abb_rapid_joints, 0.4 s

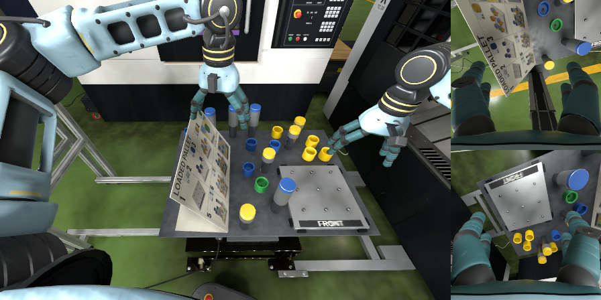R joints 97 43 -88 86 95 -98 -46, 521 -215 1150, 0 0 -100, 0 100 0, 112, tips 19 -66 131, 19 66 131, -19 66 131, -19 -66 131. L joints 114 38 -96 94 -70 98 -33, 468 145 1222, 0 0 -100, 0 -100 0, 112, tips 19 66 131, 19 -66 131, -19 -66 131, -19 66 131. Torso joints 810. Base. Head 17 49. Camera 120 25 1508, 63 19 -75, 30 -96 0
T_ROB_R: MoveAbsJ [97.2,43.2,-87.7,86.3,94.8,-97.6,-46.4], vmax, fine, tool0;
T_ROB_R: g_MoveTo 111.7;
T_ROB_R: Set_thumb [18.6,-65.8,131.2];
T_ROB_R: Set_index [18.6,65.7,131.2];
T_ROB_R: Set_middle [-18.6,65.7,131.2];
T_ROB_R: Set_ring [-18.6,-65.7,131.2];
T_ROB_L: MoveAbsJ [113.9,37.5,-95.5,93.9,-70.4,97.8,-33.2], vmax, fine, tool0;
T_ROB_L: g_MoveTo 111.7;
T_ROB_L: Set_thumb [18.6,66.1,131.0];
T_ROB_L: Set_index [18.6,-66.1,131.1];
T_ROB_L: Set_middle [-18.6,-66.1,131.1];
T_ROB_L: Set_ring [-18.6,66.1,131.0];
Set_torso [809.7];
Set_base [0.0,0.0,0.0];
Set_head [17.2,48.7];

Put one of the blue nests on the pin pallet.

T_ROB_R: MoveAbsJ [97.5,44.0,-87.6,87.9,94.9,-97.7,-45.7], vmax, fine, tool0;
T_ROB_L: MoveAbsJ [114.3,38.1,-95.3,95.1,-70.3,97.8,-32.5], vmax, fine, tool0;
Set_base [61.4,3.4,-9.8];
